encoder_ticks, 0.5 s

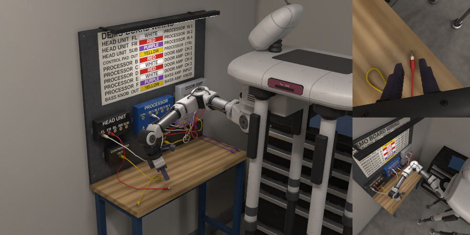R joints 17 90 -106 112 93 -96 -145, 565 195 78, -13 -37 -92, -87 49 -7, 26. Torso joints 670. Camera -781 1483 1117, 65 -66 -38, -71 -71 0
2238,3068,842,3318,3111,951,400,26,670

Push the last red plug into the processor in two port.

2236,3061,829,3316,3080,959,362,26,670
